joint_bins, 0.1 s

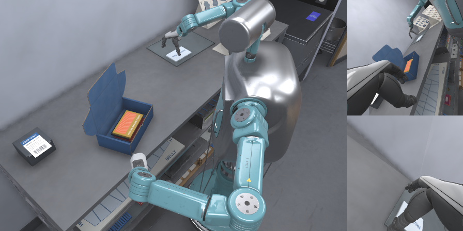R joints 76 97 -78 127 51 -68 74, 402 -474 121, 1 0 -100, 83 -56 1, 96, tips 15 -12 123, 21 105 125, 4 106 125. L joints 58 90 -56 105 135 -59 -69, 408 352 163, 11 -23 -97, -35 90 -25, 45, tips 15 -16 125, 21 -77 125, 5 -77 125. Torso joints 328. Base. Camera 243 881 1040, 7 -68 -73, -99 -12 2

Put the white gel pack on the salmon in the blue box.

137 135 115 119 130 138 118 255 128 128 128 128 128 128 128 128 128 127 128 127 128 128 128 127 120 128 128 128 128 128 128 128 128 128 129 128 128 128
